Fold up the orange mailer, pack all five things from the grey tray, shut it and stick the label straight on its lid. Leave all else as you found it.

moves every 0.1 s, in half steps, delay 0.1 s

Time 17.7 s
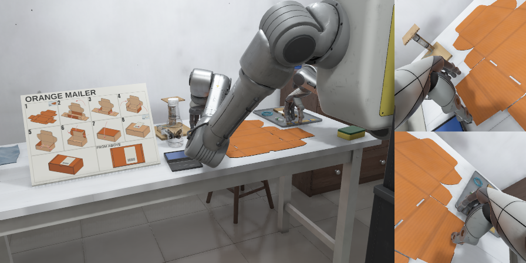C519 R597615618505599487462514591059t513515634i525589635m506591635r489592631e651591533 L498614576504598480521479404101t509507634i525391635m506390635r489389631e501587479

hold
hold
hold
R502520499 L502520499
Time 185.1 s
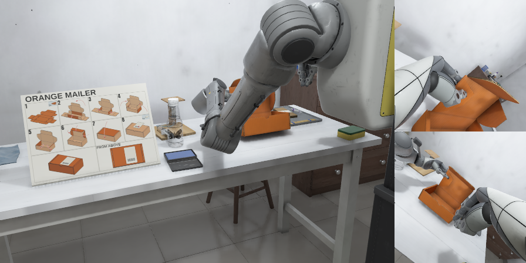C519 R595566577495600507451491587000t518545633i525556636m506553635r489555631e685564554 L533587625588517545546500411000t517460633i524443635m504445635r489442629e512584492

Lt495463481
Lt495463481
Lt495463481
Lt496478492i498513495m501509495
Lt499498500i500501500m500501500
Lt500501500i500499500m500499500r500499500
hold
Lt500500499i500500499m500499499r500498500
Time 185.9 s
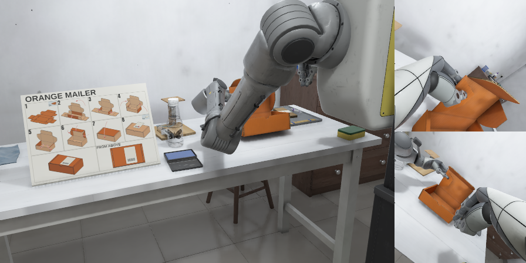C519 R595566577495600507451491587000t518545633i525556636m506553635r489555631e685564554 L533587625587518545546500411004t517462633i525441636m504443635r489442629e512584492

Lt500500499i500500499r500498500
Lt499503500i499496500m499496500r500495500
Lt499508501i500489500m500489501r500490501
Lt498513501i500484499m500486500r500489502
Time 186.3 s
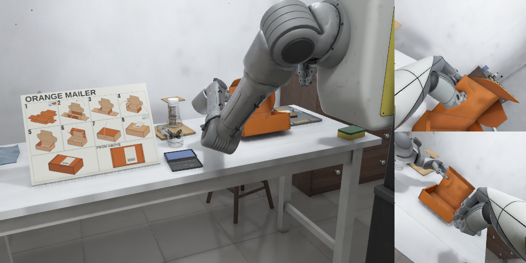C519 R595566577495600507451491587000t518545633i525556636m506553635r489555631e685564554 L533587626587518545546500411008t516464633i525439635m504441635r489439629e512584492

Lt497516501i500482499m500489500r500487502
Lt498515500i500489500m501488500r500488501
Lt498510500i500492501m501488500r500488501
Lt499507500i500493501m501487500r500487500
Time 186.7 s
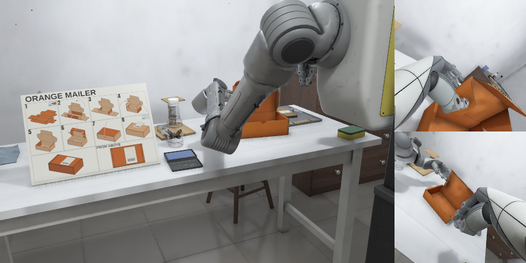C519 R595566577495600507451491587000t518545633i525556636m506553635r489555631e685564554 L533587626587518545546500411046t513483634i525419635m504423635r488421631e512584492

Lt499505500i500494500m502491500r500490500
Lr500495500
Lr500499500
Lr500501500
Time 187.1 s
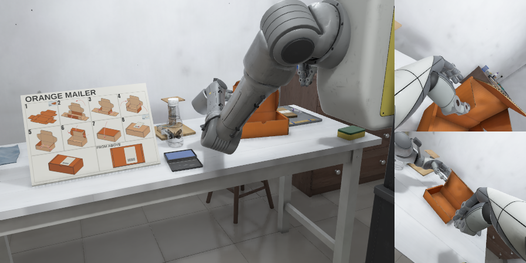C519 R595566577495600507451491587000t518545633i525556636m506553635r489555631e685564554 L533587626587518545546500411061t512489634i525412635m507412635r488411631e512584492

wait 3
L502496495496504506500
L500492487491510518500
L497488481488514529500
L492488479487514531500
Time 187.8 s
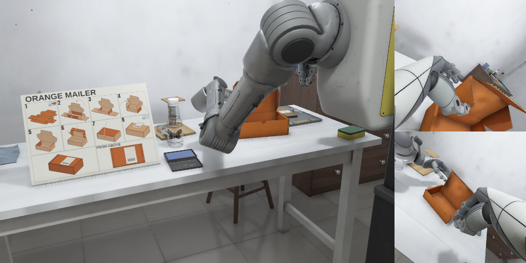C519 R595566577495600507451491587000t518545633i525556636m506553635r489555631e685564554 L533587624587527540542500409061t512489634i525412635m507412635r488411631e508582492

L484482477486510534500
Rt500502500 L469478475486506534500t500499500
Ri499497499 L455472473486504534500t500498500
L447464471487502536500t500497500
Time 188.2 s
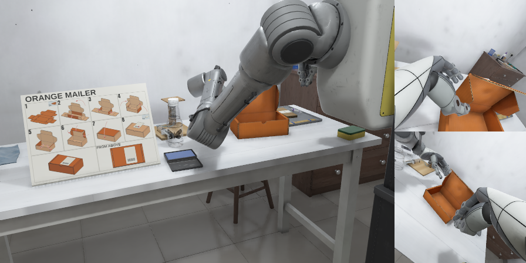C519 R595566577495600507451491587000t518545633i525556636m506553635r489555631e685564554 L528585619580552531536500407061t512489634i525412635m507412635r488411631e499576492

L447462466487504536500
L451462464489506537500t500499500
L458466470494510537500
L471476474497514535500
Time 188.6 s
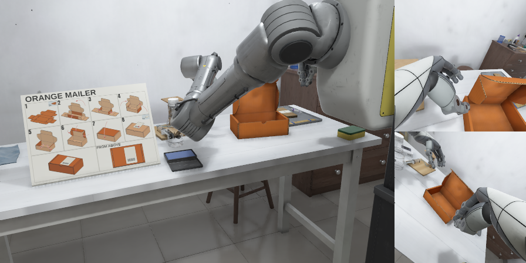C519 R595566577495600507451491587000t518546633i525556636m506553635r489555631e685564554 L516578612563574524534502406059t512487634i525412635m507412635r488411631e488569491

L481484480501518533500
Rt500501500 L487490484503520532500
L489492483502522530500
L489492483502522530500
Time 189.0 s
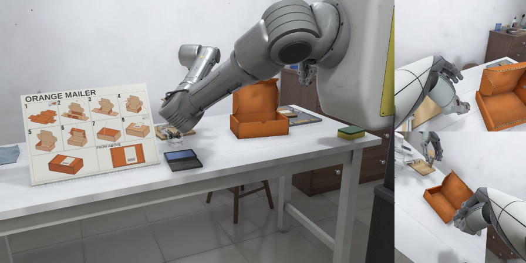C519 R595566577495600507451491587000t518546633i525556636m506553635r489555631e685564554 L512576608548586518522509403059t512487634i525412635m507412635r488411631e484564490

L489490483503522532500
L491492482503520532500
L491492482503520532500
L491492482502520530500
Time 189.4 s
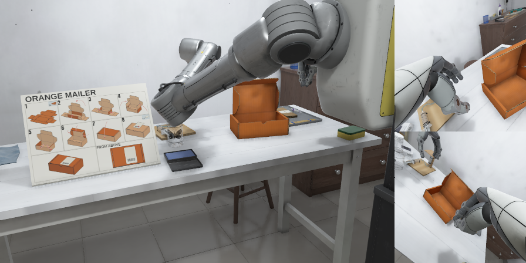C519 R595566577495600507451491587000t518546633i525556636m506553635r489555631e685564554 L508575605529595514504513401059t512487634i525412635m507412635r488411631e479559490

L489494483502520530500
L491494482503522532500
L492494484502518526500
Ri500497499
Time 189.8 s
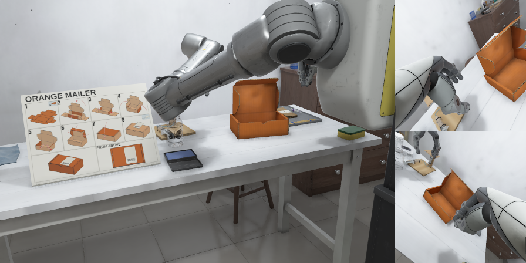C519 R595566577495600507451491587000t518546633i525556636m506553635r489555631e685564554 L505574601505599513483514402059t512487634i525412635m507412635r488411631e474554488

L498498496499502503500
hold
hold
hold
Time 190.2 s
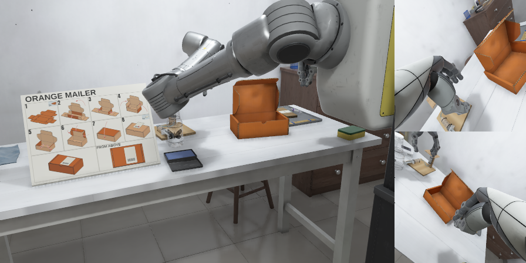C519 R595566577495600507451491587000t518546633i526556636m506554635r489555631e685564554 L504574600502599513480513403059t512487634i525412635m507412635r488411631e474553488

L500496496 B501499500
L499498494 B502498500
L498498492 B503498500
Ri499497499 L499498489 B503497500
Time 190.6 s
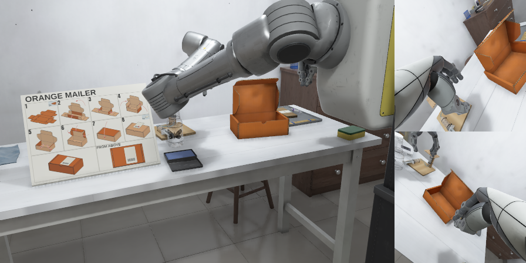C519 R595566578495600507451491587000t518546633i526556636m506554635r489555631e686564555 L504574600503599513480513403059t512487634i525412635m507412635r488411631e474553489

L498498487 B504496500
L497498486 B506495500
L495498482 B507495500
L495500480 B507494500
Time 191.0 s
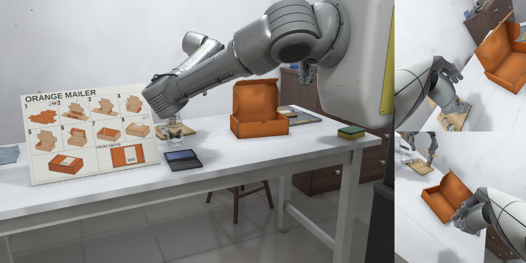C519 R596566581495600507451491587000t518546633i526556636m506554635r489555631e687564558 L504574600503599513481513403059t512487634i525412635m507412635r488411631e474554489

L494498479 B508493500
L495496476 B509492501
L495498476 B509492501
L492500475 B510491500
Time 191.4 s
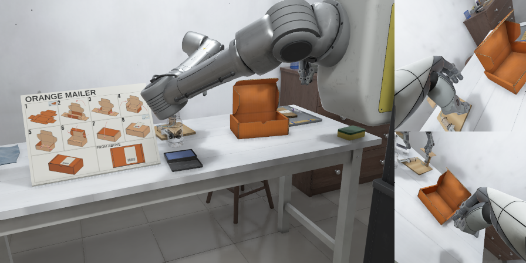C519 R597566585495600507451491587000t518546633i526556636m506554635r489555631e688564562 L504574600502599513481513403059t512487634i525412635m507412635r488411631e473554489

L490498471 B511491500
L492498471 B511490500
L490500471500500500500 B511490500
L491498469 B512490500
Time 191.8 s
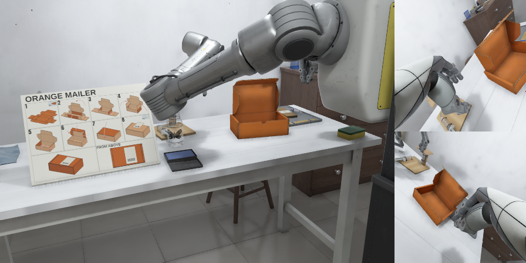C519 R599566590495600507451492587000t518546633i526556636m506554635r489555631e690564566 L504574600503599513481514403059t512487634i525412635m507412635r488411631e473555489

L491498469 B513489500
L488498468 B513489500
L491498469 B513489501
L490498467 B513489501
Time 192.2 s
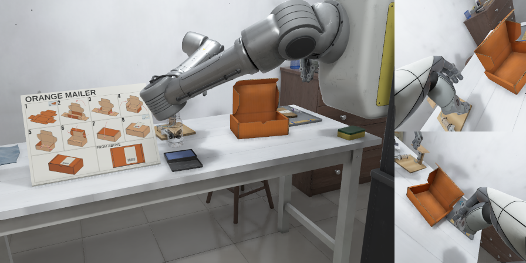C519 R602566598495600507451492587000t518546633i526556636m506554635r489555631e693564575 L504574600502599513481514403059t512487634i525412635m507412635r488411631e472555489

L489498465 B513489500
L490498467 B513489500
L490498467 B513489500
L491498469 B512489500
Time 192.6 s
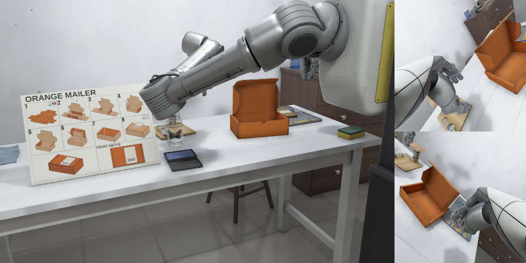C519 R604566604495600507451491587000t518546633i526556636m506554635r489555631e695564580 L504574600502599514481514403059t512487634i525412635m507412635r488411631e472555489

L491498469 B512489500
Rt500502500i498496499 L491498469 B512489501
Rt500502500 L491498469 B512490501
L492498471 B512490500
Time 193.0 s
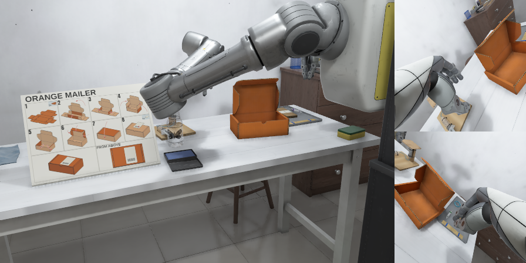C519 R607566610495600507450491586000t518546634i525556636m506554635r489555631e697564587 L504574600502599514481514403059t512487634i525412635m507412635r488411631e472554489

Ri499497499 L491498473 B511491500
Rt500502499 L492500475 B510491500
L494498474 B509492500
L495498476 B509492500
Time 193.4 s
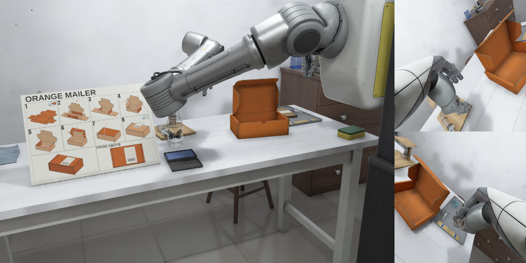C519 R609566617495600507450491586000t518546634i525556636m506554635r489555631e700564594 L504574600502599513481514403059t512487634i525412635m507412635r488411631e473552488

L494498479 B508493500
Rt500501499i500497499 L495498482 B507494501
L495498482 B507494501
L496498484 B506495500
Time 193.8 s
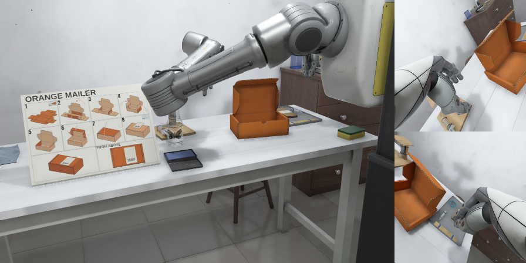C519 R610566620495600507450491586000t518545633i526556636m506554635r489555631e701564598 L504574600502599513481514403059t512487634i525412635m507412635r488411631e474551488

L498498487 B505496500
L499498489 B504497500
L497498490 B503497500
L499498494
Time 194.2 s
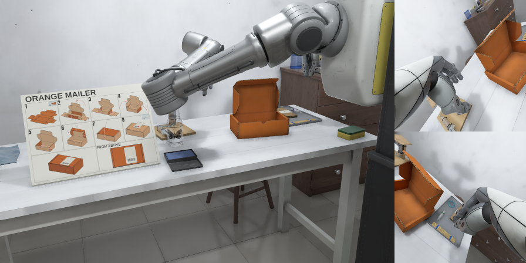C519 R611566623495600507450492586000t518545633i526555636m506554635r489555631e702564600 L504574601502599513481514403059t512487634i525412635m507412635r488411631e474551487

hold
hold
hold
hold
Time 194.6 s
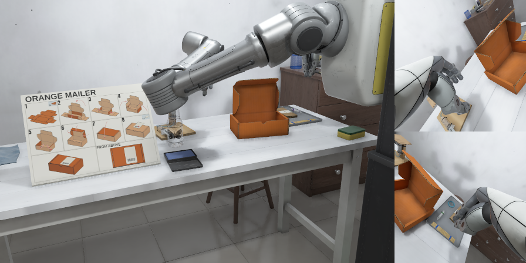C519 R611566623495600507450491586000t518545633i526555636m506554635r489555631e702564600 L504574600503599513481514403059t512487634i525412635m507412635r488411631e474551487

R502500499t500502500
hold
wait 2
R495498507500484500500m500501500r500501500
R490498516499470498500t499496500i500504500m501506500r500506501
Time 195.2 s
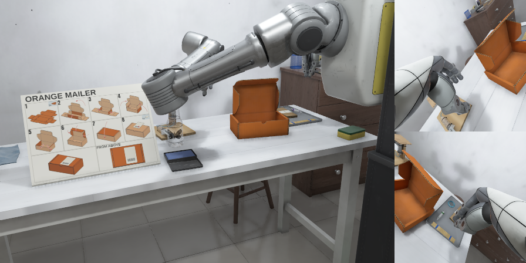C519 R610566623495600507447492584000t518545633i526556636m506554635r489555631e703563600 L504574600503599513481514403059t512487634i525412635m507412635r488411631e474551487

R488498522499464498500t498486501i500514501m501514501r500513501
R488498520500462500500t497482501i501517500m500515500r500517500
R486498521500462500500i499515499m500515500
R486498521499464498500t499493500r500508500
